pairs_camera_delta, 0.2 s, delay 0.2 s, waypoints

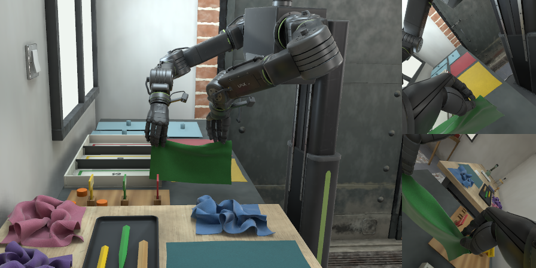R -119 29 1274, -12 97 22, 11 23 -97, 0, tips 13 28 104, 21 38 104, 2 37 105, -10 38 102, -23 40 91. L 67 18 1292, 4 96 27, 11 26 -96, 0, tips 12 -36 103, 18 -47 106, 4 -44 105, -11 -40 102, -23 -42 92. Base. Camera 501, 3 -97 -25

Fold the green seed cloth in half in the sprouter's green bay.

R: position x=-31 y=-6 z=+16 rotation rx=+0.4 ry=+0.7 rz=-2.7 thumb thumb_x=+1 thumb_y=+13 thumb_z=-4 index index_x=-4 index_y=-8 index_z=-3 middle middle_x=+1 middle_y=-3 middle_z=-2 ring ring_x=+0 ring_y=+0 ring_z=+0 little little_x=+0 little_y=+1 little_z=+0 | L: position x=-31 y=-11 z=+16 rotation rx=+0.4 ry=+0.2 rz=-1.1 thumb thumb_x=+2 thumb_y=-12 thumb_z=-5 index index_x=+0 index_y=+8 index_z=-3 middle middle_x=+0 middle_y=+3 middle_z=-1 ring ring_x=+0 ring_y=-1 ring_z=+0 little little_x=+0 little_y=-1 little_z=+0 | base forward=+0 left=+0 turn_left=+0.0
